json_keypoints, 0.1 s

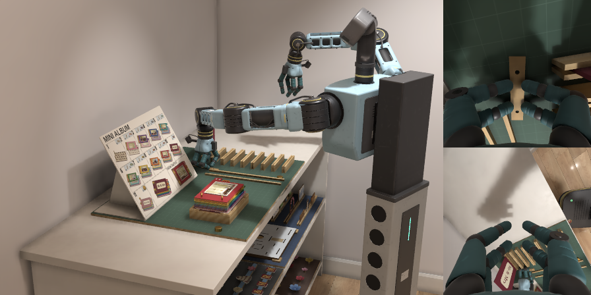R 557 -212 1077, 20 -3 -98, -97 15 -20, 16, tips 19 -16 131, 19 16 131, -19 16 131, -19 -16 131. L 612 210 822, 0 0 -100, 27 -96 0, 10, tips 19 13 109, 19 -13 108, -19 -13 109, -19 13 109. Base. Camera -1080 1706 1669, 69 -65 -32, -68 -73 0
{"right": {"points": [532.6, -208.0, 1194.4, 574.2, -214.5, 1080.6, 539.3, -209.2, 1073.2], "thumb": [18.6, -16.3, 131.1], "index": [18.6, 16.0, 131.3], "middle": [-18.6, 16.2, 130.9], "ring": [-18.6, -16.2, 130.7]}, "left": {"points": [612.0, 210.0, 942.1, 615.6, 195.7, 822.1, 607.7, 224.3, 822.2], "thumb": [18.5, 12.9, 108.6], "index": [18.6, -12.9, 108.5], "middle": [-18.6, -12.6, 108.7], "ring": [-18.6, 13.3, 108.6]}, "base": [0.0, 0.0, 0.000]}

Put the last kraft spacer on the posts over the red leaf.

{"right": {"points": [533.0, -207.9, 1194.3, 574.4, -214.4, 1080.4, 539.9, -209.2, 1073.2], "index": [18.6, 15.7, 131.2], "middle": [-18.6, 16.3, 130.8], "ring": [-18.6, -16.3, 130.7]}, "left": {"points": [612.0, 210.1, 946.3, 614.1, 200.4, 826.3, 608.8, 219.7, 826.3], "thumb": [18.5, 9.8, 107.4], "index": [18.6, -9.4, 106.3], "middle": [-18.6, -7.7, 106.4], "ring": [-18.6, 9.4, 106.3]}, "base": [0.0, -0.1, 0.000]}
